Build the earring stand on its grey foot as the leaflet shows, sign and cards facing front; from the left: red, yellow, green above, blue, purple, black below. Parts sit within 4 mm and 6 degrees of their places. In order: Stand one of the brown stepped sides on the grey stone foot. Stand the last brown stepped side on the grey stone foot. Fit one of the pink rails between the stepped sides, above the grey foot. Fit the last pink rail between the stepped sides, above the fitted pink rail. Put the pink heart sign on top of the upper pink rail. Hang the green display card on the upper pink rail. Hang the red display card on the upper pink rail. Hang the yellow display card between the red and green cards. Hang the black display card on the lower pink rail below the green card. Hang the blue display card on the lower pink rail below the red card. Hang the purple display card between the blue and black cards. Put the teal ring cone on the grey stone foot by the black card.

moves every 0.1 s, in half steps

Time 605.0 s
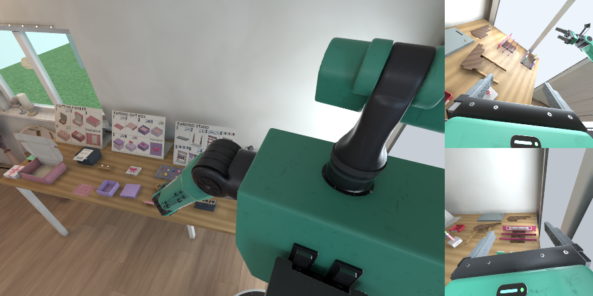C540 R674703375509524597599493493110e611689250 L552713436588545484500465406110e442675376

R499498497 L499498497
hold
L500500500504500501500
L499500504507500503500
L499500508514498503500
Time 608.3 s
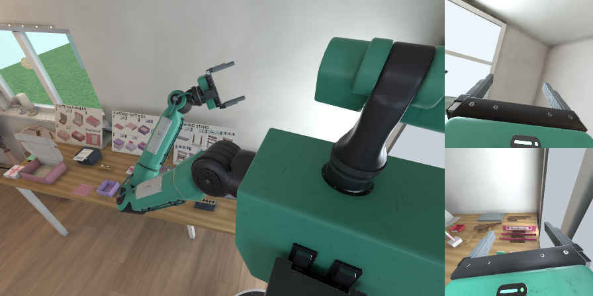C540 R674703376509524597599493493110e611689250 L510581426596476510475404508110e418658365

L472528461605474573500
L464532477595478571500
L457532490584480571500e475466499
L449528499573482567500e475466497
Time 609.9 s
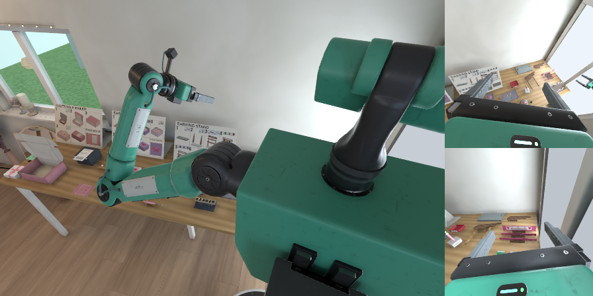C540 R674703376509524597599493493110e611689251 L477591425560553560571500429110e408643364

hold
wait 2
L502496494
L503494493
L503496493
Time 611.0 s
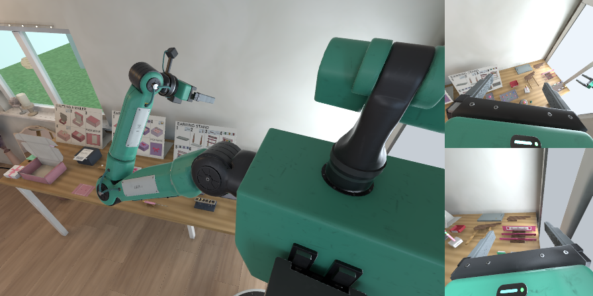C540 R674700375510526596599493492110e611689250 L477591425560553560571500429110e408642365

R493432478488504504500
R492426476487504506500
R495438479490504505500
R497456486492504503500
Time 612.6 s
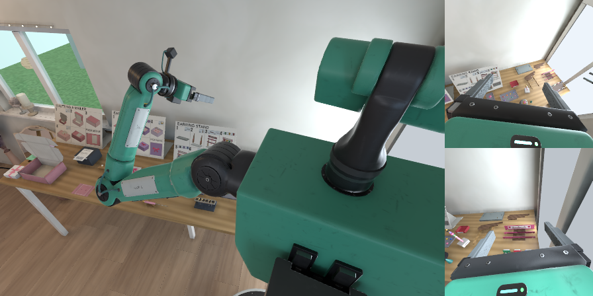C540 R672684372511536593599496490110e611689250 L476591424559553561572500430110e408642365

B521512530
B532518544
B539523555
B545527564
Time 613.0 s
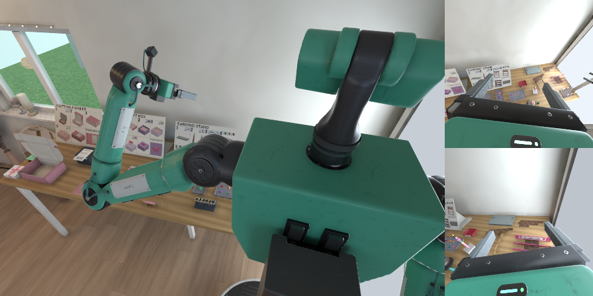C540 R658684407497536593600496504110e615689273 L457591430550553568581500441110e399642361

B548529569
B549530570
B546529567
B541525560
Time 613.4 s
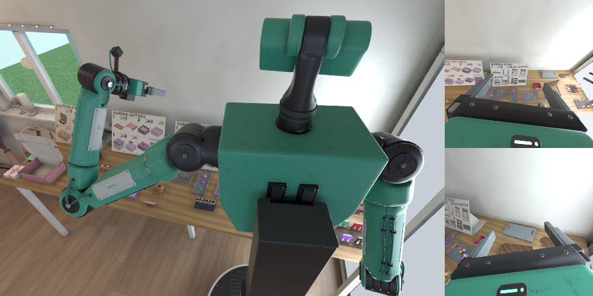C540 R633684448481536591597496522110e615689312 L431591435537554576590500457110e385642355

R501498492500500500500 B534520549
B525514536
B514508521
hold
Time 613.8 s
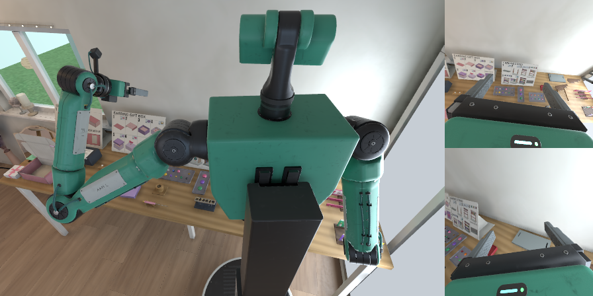C540 R613684470470536588594496533110e611689333 L414591434528553580595500468110e378642349

R507498494
hold
hold
hold
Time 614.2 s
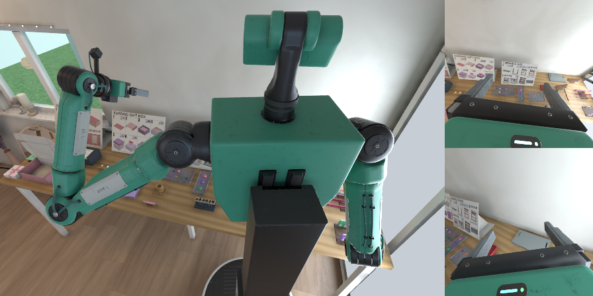C540 R614684469470536588594496533110e611689334 L415591433528553580595500467110e378642349

hold
hold
hold
hold
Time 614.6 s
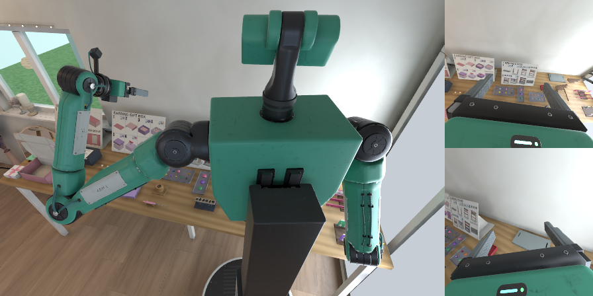C540 R614684469470536588594496533110e611689334 L414591433528553580595500467110e378642349

hold
R503502499 L503500499
R501508498e500508500 L503506499e500508500
R501516498e500518500 L501516498e500518500
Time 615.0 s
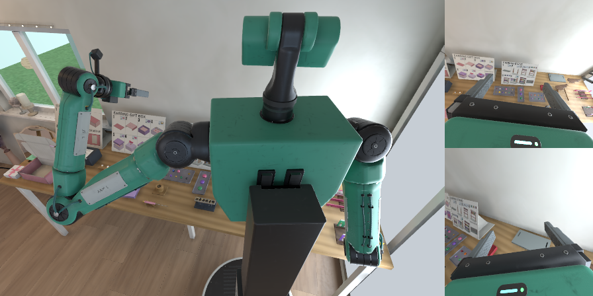C540 R614686469470536588594496533110e611689333 L414592433528553580595500467110e378643349

R503524499e500528500 L501524496e500526500
R503532499e500536500 L503532497e500534500
R503542499e500540500 L503540497e500542500
R501550498e499542497 L503548497e505550498
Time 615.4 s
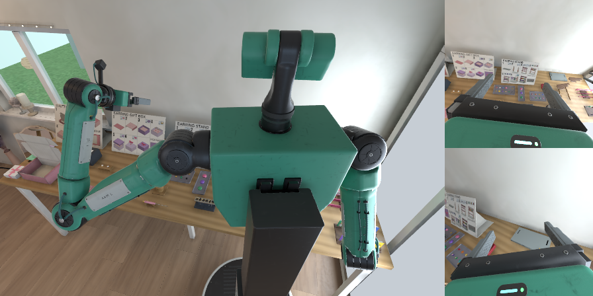C540 R614694470470536588594496533110e611697334 L414601433528553580595500467110e379651349

R501550496e497540497 L503548497e505550498
R501544496e498540499 L503542497e503544499
R503538499e500540500 L503538499e500540500
R503538499e502540501 L503538499e500540500
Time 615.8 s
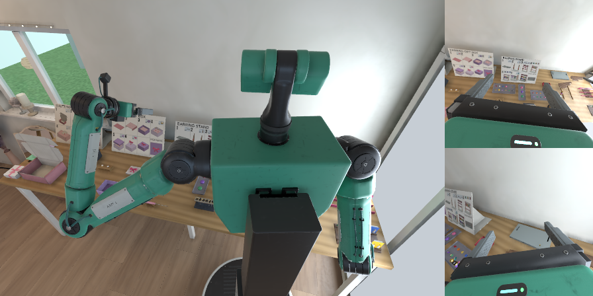C540 R614704469470536588594496533110e611705333 L414611433528553580595500467110e379661348

R503538499e502540501 L501536496e498538499
R501538498e500542500 L501538496e500540500
R501540498e500542500 L503540497e500542500
R501540496e500542500 L503538497e499540502
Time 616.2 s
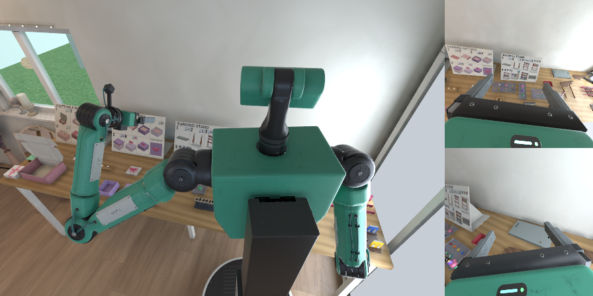C540 R614713469470536588594496533110e611715333 L414620433528553580595500467110e379670348

R503542497e500542500 L503540499e500540500
R503538499e500542500 L503538499e500540500
R503540499e500540500 L503538497e500540500
R501538498e500540500 L501536496e500540500
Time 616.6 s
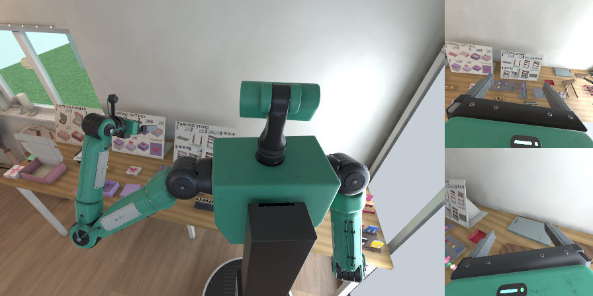C540 R614721469470536588594496533110e611724333 L414628433528553580595500467110e379679348

R501540498e500540500 L501538496e500540500
R501540498e500540500 L503540499e500542500
R503540499e500540500 L503540499e500542500
R503540499e500540500 L503538497e500540500
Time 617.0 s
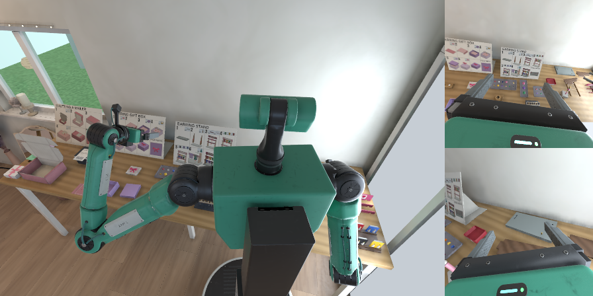C540 R614731469470536588594496533110e611732333 L414638433528553580595500467110e379688348

R503538499e500540500 L503536497e497538501
R501536498e500540500 L503536499e497538501
R501538498e500540500 L501538498e500540500
R501540498e500540500 L501538496e500540500
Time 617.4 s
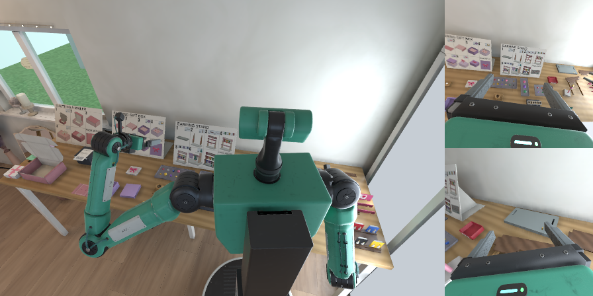C540 R614740469470536588594496533110e611741333 L414646433528553580595500467110e379697348

R503540497e500540500 L503538497e500540500
R503534497e502540501 L503534499e497534501
R501526498e503542503 L503526499e492528505
R501518498e501530503 L501516496e494518504
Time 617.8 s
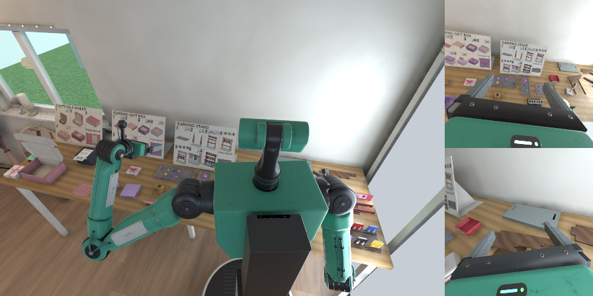C540 R614746469470536588594496533110e611750333 L414653433528553580595500467110e378704349

R503510499 L501506496
hold
hold
hold
hold
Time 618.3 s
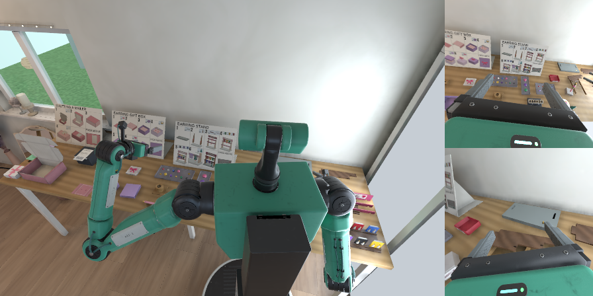C540 R614747469470536588594496533110e611752334 L414654433528553580595500467110e378705349

R517502507497492497500
R533506515494484493500
R548510521490478492500 L504498500
R557512524489474489500
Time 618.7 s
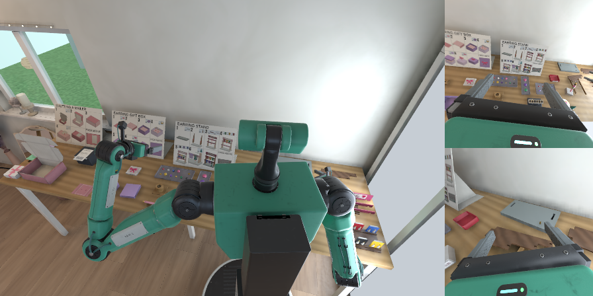C540 R620749472463541583590494543110e624750338 L414654433528553580595500467110e378705349

R563512527487472489500
R561512526487472489500
R561512526488470487500
R561512526488470487500
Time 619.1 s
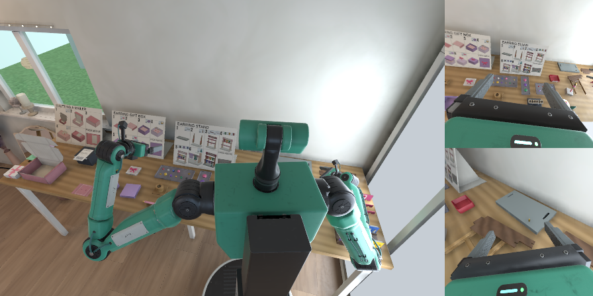C540 R633752478450552569578491562110e645742351 L414654433528553580595500467110e378705349

R563510527487470489500
R562512524487470489500
R562512524488472487500
R562510524488472487500
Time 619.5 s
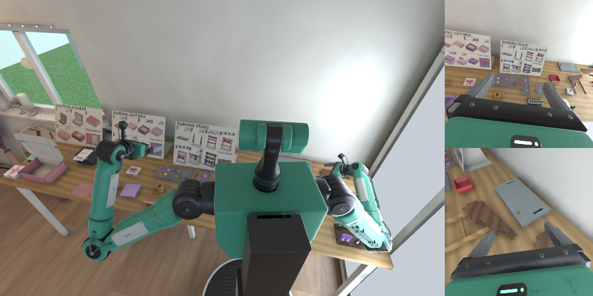C540 R647755484442563551561492579110e659733366 L415654433528553580595500467110e378705349

R562510524489472489500
R558510522489474489500
R545506516491480490500
R532502510494488493500
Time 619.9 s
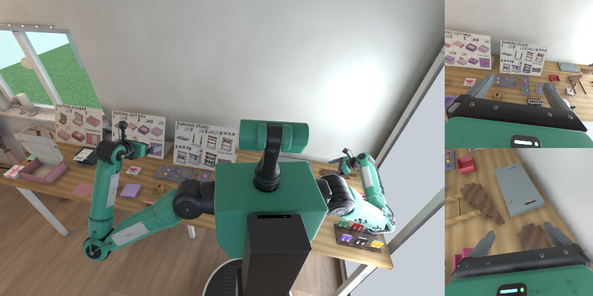C540 R659757489438571534544495590110e666724381 L415654433528553580595500467110e378705349

R516502504497494497500
hold
R499498497
hold
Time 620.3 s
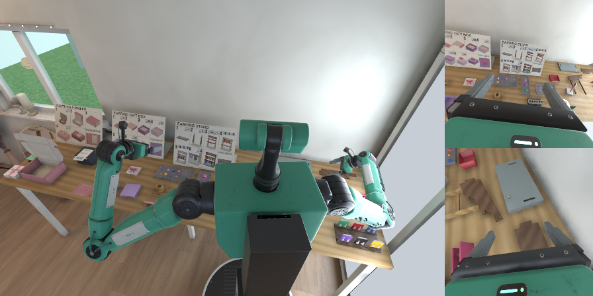C540 R661757490438572532541495591110e667722384 L415654433528553580595500467110e378705349

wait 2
R498498499
hold
R498498499
hold
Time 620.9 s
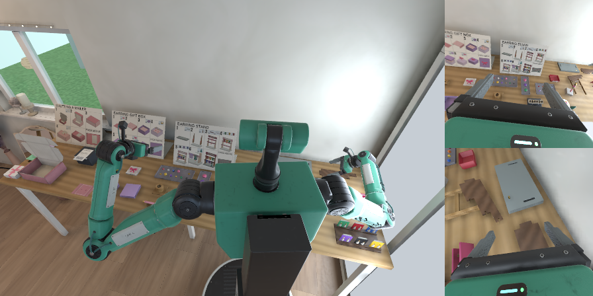C540 R661757490438572532541495591110e667722384 L415654433528553580595500467110e378705349

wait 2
R498498499
R492498503500498500500
R484498509502494501500e502496511
R476496512502492501500e506490517
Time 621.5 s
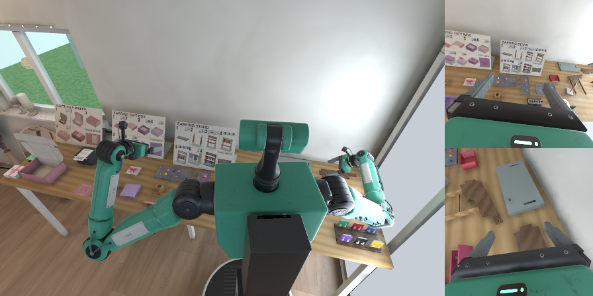C540 R658757492437572530539495592110e667722385 L415654433528553580595500467110e378705349

R471496514501490503500e507486522
R465496519501488503500e506482528
R462496520501486503500e507478531
R462496520501484503500e508474533
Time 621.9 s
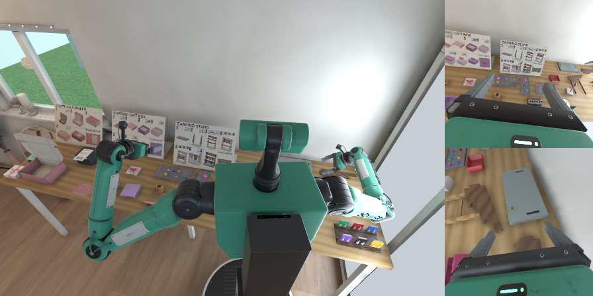C540 R651757496433570524530495595110e668718391 L415654433528553580595500467110e378705349

R463496518500484500500e510470536
R464498516500486500500e511466537
R471498514499486502500e512462535
R478500513497486501500e510460534
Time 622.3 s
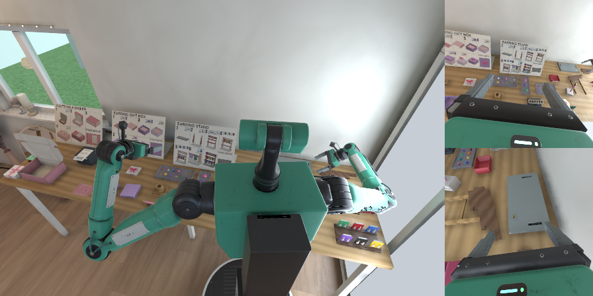C540 R643757500430570516519496598110e671711398 L415654433528553580595500467110e378705349

R486502509498488499500e513456533
R496502505499490497500e514454529
R506502502497494497500e514454525
R515502499497496497500e513454522
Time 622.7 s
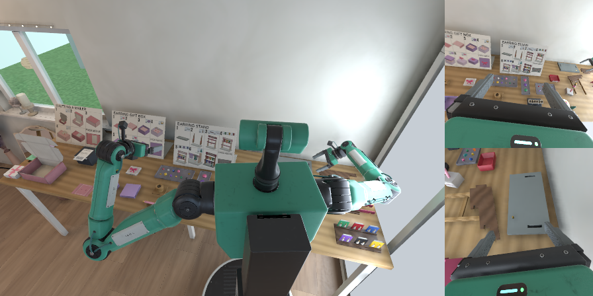C540 R643758501431571510512498599110e674701405 L415654433528553580595500467110e378706349

R526504495497498497500e513452516
R534504494497500497500e511454515
R543504493498502495500e512454513
R547502490498504495500e512458509
